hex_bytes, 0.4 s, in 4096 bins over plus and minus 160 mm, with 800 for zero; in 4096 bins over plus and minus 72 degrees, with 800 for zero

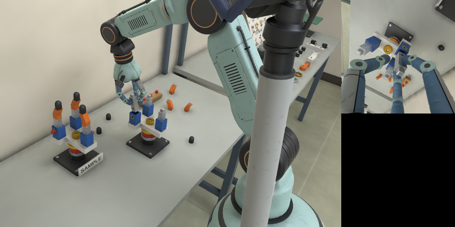R -63 603 941, 25 97 2, -77 18 62, 24, tips 0 -26 146, 16 7 148, -15 7 148. Base. Camera 1609, 6 57 82, 99 -11 0

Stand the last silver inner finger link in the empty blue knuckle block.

80B7F58218067DF7F5EE8800800800800800800800800800800800800
